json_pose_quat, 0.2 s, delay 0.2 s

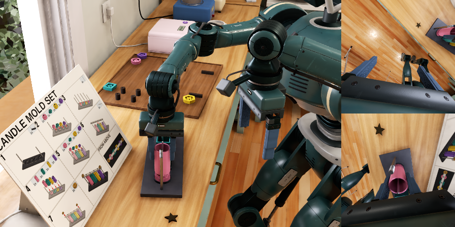R 523 102 96, -1 0 -100, 96 -28 0, 41. L 380 336 284, 0 0 -100, 0 -100 0, 110. Base. Camera 733 1017 786, -21 -83 -51, -97 24 0
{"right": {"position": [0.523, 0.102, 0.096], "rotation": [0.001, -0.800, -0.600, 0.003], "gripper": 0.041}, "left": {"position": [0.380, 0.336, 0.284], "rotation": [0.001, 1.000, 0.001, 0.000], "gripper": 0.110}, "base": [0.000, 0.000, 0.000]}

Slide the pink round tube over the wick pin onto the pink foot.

{"right": {"position": [0.523, 0.100, 0.091], "rotation": [0.004, -0.800, -0.600, 0.006], "gripper": 0.029}, "left": {"position": [0.381, 0.336, 0.284]}}
